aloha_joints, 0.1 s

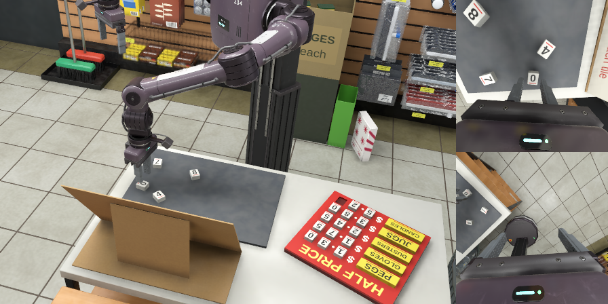R joints -38 142 53 107 -77 36 150, 463 -204 331, 0 0 -100, 0 -100 0, 110. L joints 89 18 -112 65 -69 9 75, 575 133 63, -1 1 -100, 89 45 0, 35. Torso joints 775. Base. Camera 1156 1171 1084, -52 -59 -62, -77 63 5
[1.562, 0.320, -1.963, 1.141, -1.210, 0.151, 1.316, 0.32, -0.672, 2.486, 0.919, 1.870, -1.342, 0.632, 2.626, 1.00, 0.775, 0.000, 0.000, 0.000]

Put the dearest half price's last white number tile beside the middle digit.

[1.547, 0.307, -1.966, 1.117, -1.190, 0.147, 1.302, 0.32, -0.672, 2.486, 0.919, 1.869, -1.342, 0.633, 2.626, 1.00, 0.775, 0.000, 0.000, 0.000]
